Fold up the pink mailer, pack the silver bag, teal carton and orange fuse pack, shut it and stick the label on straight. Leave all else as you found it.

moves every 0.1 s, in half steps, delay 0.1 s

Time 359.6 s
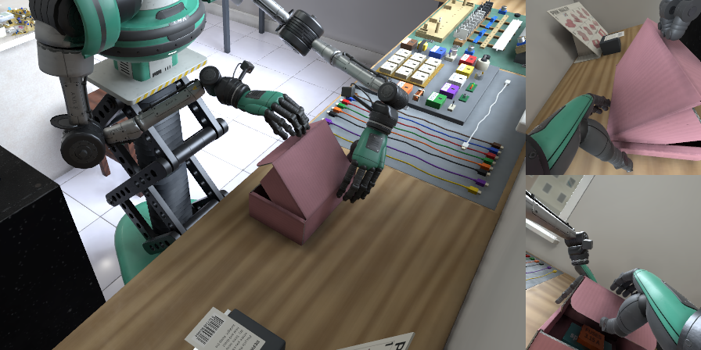C542 R523648454560575471560434455055t515512624i521582625m504582625r488583621l473584609e402653449 L555676448469594510521496598096t515512623i521394624m504393625r487393622l472396602e530622532

R523544483511502520500
R535542471515500525500t500501500e547498480 Li503504501
R541542466519500527500t500504500i500499500m500507505r500498500l500498500e560492460 Li506507503
R539544465523500529500t501516500i500496499m500510507r500493500l500493500e562488454 Li509510505
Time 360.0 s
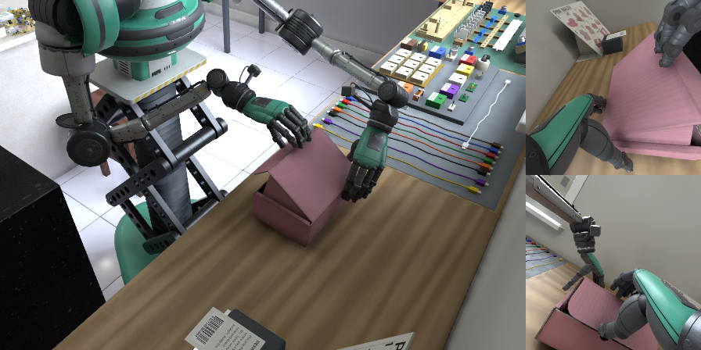C542 R524654453550583475567445450060t515501624i521582625m504569618r488583621l473584609e407654450 L556676448469595510519496598096t515512623i514389621m503392625r487393622l472396602e530622532

R533548469523500531500t501528500i500492500m500512510l500494500e554486460 Li512515506
R523546475519500525500t501537499i500490499m500515512e537490473 Li513519508m503503501
R515538481513500517500t501539499 Li515523509m503504501
R508524492510498508500t501526497m500508504r500502500l500503500 Li510519506m502502501
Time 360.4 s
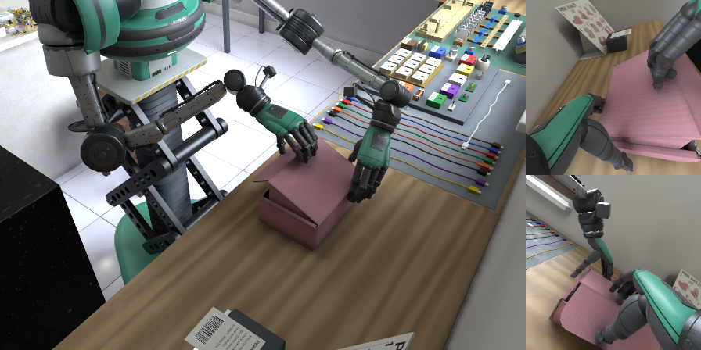C542 R528662450533593487575466443053t515504625i521575625m504567620r488576621l473578609e417652443 L557676447468594510517496599096t515512623i516390622m502392625r487393622l472396602e530621532

Rt501502500i500510501m500508502r500506500l500505500
Ri500512501m499508502l500505500
Rt501503500i500512501m499508502l500504500 Li509516504
Ri500503500m500502500l500502500 Li509514503
